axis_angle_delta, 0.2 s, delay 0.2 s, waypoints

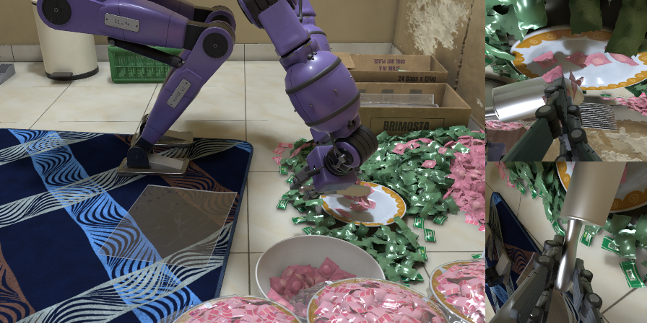R 434 -415 122, -27 59 -76, 18 -75 -64, 19. L 559 -302 101, 27 -74 -62, 81 53 -27, 0. Camera 276 -1444 745, 0 88 -47, 100 0 0

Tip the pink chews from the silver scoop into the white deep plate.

right position: 0.0 0.0 0.0; rotation: -0.14 -0.28 -0.95 0.2; gripper: 0.0
left position: 0.0 0.0 0.0; rotation: -0.96 0.23 -0.13 0.1
